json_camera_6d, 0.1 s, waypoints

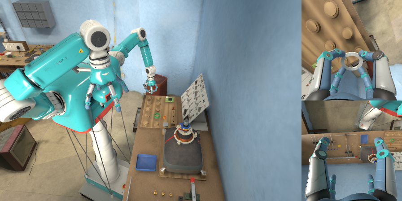R -147 -10 628, 2 77 63, 80 -39 45, 126, tips 0 -73 123, 72 0 123, 0 72 123, -72 0 123. L 3 -87 1646, 2 78 62, -99 9 -7, 47, tips 0 30 122, 30 0 122, 0 -30 122, -31 0 123. Base. Camera 1806, -1 -77 -63
{"right": {"position": [-0.147, -0.010, 0.628], "rotation": [-0.600, -0.501, 0.624, 0.800, -0.391, 0.455], "gripper": 0.126, "thumb": [0.000, -0.073, 0.123], "index": [0.072, 0.000, 0.123], "middle": [0.000, 0.072, 0.123], "ring": [-0.072, 0.000, 0.123]}, "left": {"position": [0.003, -0.087, 1.646], "rotation": [0.111, 0.617, -0.779, -0.994, 0.086, -0.073], "gripper": 0.047, "thumb": [0.000, 0.030, 0.122], "index": [0.030, 0.000, 0.122], "middle": [0.000, -0.030, 0.122], "ring": [-0.031, 0.000, 0.123]}, "base": [0.000, 0.000, 0.000]}

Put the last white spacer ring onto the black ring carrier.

{"right": {"position": [-0.145, -0.010, 0.628], "rotation": [-0.609, -0.494, 0.621, 0.793, -0.397, 0.462], "gripper": 0.126, "thumb": [0.000, -0.073, 0.123], "index": [0.072, 0.000, 0.123], "middle": [0.000, 0.072, 0.123], "ring": [-0.072, 0.000, 0.123]}, "left": {"position": [0.031, -0.070, 1.556], "rotation": [0.112, 0.623, -0.774, -0.994, 0.078, -0.081], "gripper": 0.033, "thumb": [0.000, 0.025, 0.121], "index": [0.021, 0.000, 0.120], "middle": [0.000, -0.023, 0.120], "ring": [-0.023, 0.000, 0.121]}, "base": [0.001, 0.000, -0.001]}
